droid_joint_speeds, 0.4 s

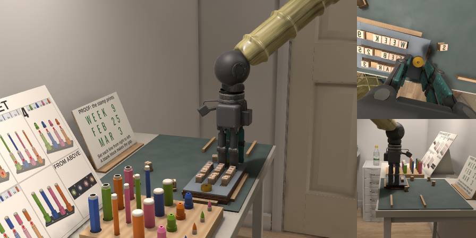R joints 118 15 52 110 -70 -55 43, 641 55 828, 0 0 -100, 58 -81 0, 34. Torso joints 559. Camera -220 688 1236, 84 -47 -27, -49 -87 -3

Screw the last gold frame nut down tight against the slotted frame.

[-0.13, 0.11, 0.15, -0.03, -0.13, -0.18, -1.43, 0.74, 0.001]
